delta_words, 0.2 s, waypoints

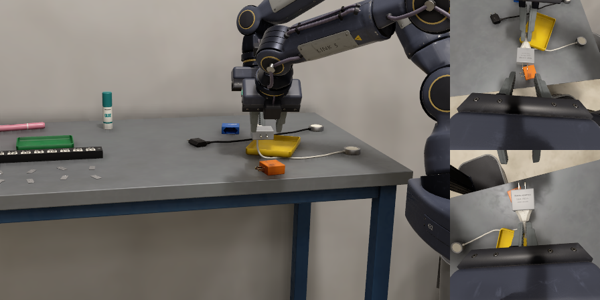R 80 365 1571, 3 94 -34, -99 0 -10, 6. L 90 341 1447, -3 77 64, 100 0 5, 40. Camera 1304, 0 26 96, 100 -2 0

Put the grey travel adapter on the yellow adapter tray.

R left 3 down 1 ccw 8 close 6 L right 17 up 20 near 26 ccw 5
